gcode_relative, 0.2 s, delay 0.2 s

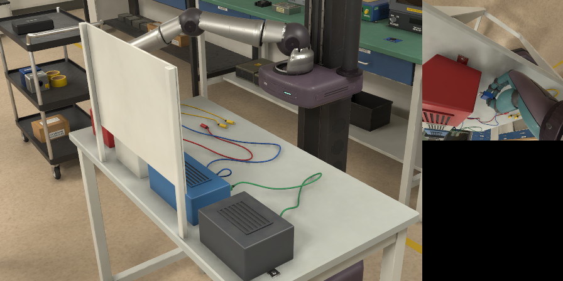R 551 -285 47, 11 98 -19, -20 -17 -96, 6, tips 14 35 124, 25 57 126, 6 57 125, -10 43 56, -22 42 51. Base. Camera 1285 1390 825, -48 -76 -45, -83 55 -5

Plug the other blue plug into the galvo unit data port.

G91 G1 X6.2 Y0.9 Z0.1 A0.2 B0.3 C0.0 S0.0
